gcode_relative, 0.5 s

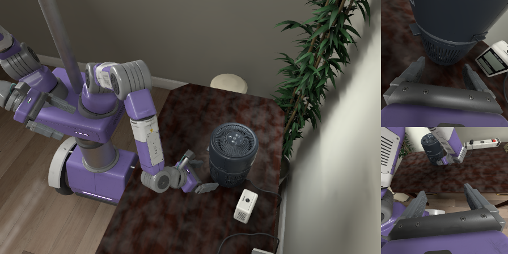R 297 194 306, -14 81 -57, 98 17 0, 92. L 215 615 62, -57 59 -57, 72 70 0, 92. Camera 755 695 976, -62 -16 -77, -26 96 1

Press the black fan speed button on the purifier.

T2 G91 G1 X-33.6 Y24.9 Z-26.4 A-0.2 B0.2 C1.6 S91.7
